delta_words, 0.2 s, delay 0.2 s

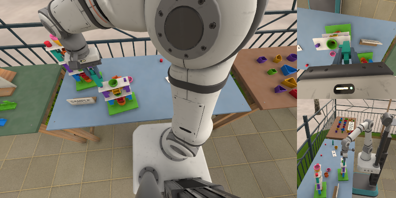R -241 387 336, 0 100 1, -95 0 -31, 23. Base. Camera 704, 0 87 49, 100 0 0

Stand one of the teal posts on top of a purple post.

R down 8 close 9
